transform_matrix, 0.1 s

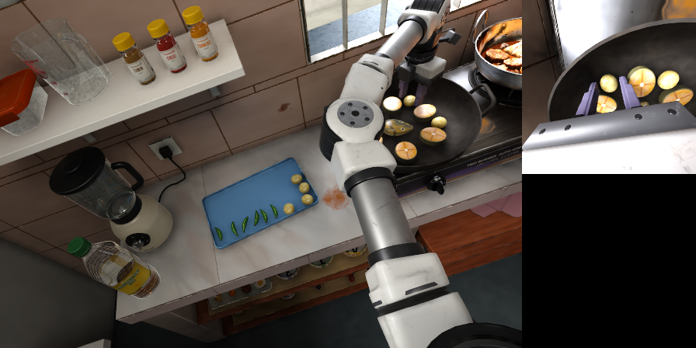R 828 -318 793, 0 0 -100, -95 -31 0, 38. Base. Camera 288 102 1382, 62 3 -78, -25 -94 -24
matrix: 0.313 -0.950 -0.001 0.828 -0.950 -0.313 0.003 -0.318 -0.003 0.000 -1.000 0.793; gripper: 0.038
base: 0.000 0.000 0.000

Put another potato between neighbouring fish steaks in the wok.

matrix: 0.287 -0.958 -0.006 0.823 -0.958 -0.287 0.001 -0.301 -0.003 0.005 -1.000 0.821
